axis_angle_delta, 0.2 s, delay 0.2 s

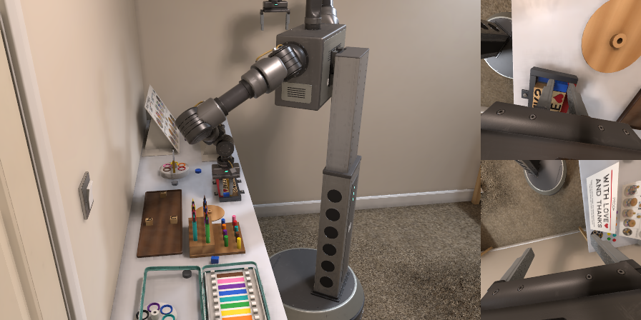R 343 -352 1389, 0 0 -100, 84 54 0, 110. L 290 294 819, 0 0 -100, 84 54 0, 27. Base. Camera -449 1698 1706, 39 -82 -42, -90 -43 -1

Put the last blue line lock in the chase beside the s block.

right position: 0.0 0.0 0.0
left position: 0.1 0.0 6.2; rotation: 0.81 -0.57 -0.08 0.1
base: 0.0 0.0 0.0
